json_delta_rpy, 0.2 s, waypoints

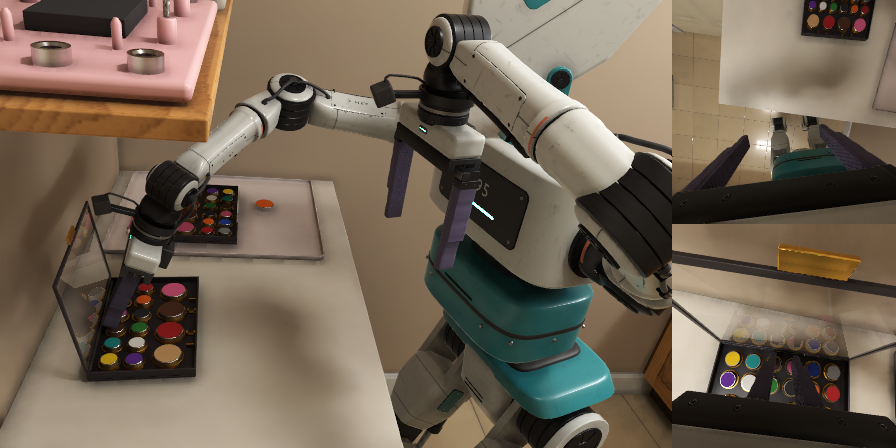R 680 -193 38, 38 -9 -92, -23 -97 0, 28. L 291 65 293, 0 0 -100, 0 -100 0, 128. Base. Camera 713 643 683, -40 -78 -49, -91 40 11

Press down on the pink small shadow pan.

{"right": {"position": {"x": -0.3, "y": -0.6, "z": -7.5}, "rotation": {"roll": 0.1, "pitch": -0.1, "yaw": 0.3}}, "left": {"position": {"x": -0.2, "y": -0.8, "z": -0.2}}, "base": {"forward": 0.0, "left": -0.1, "turn_left": 0.0}}
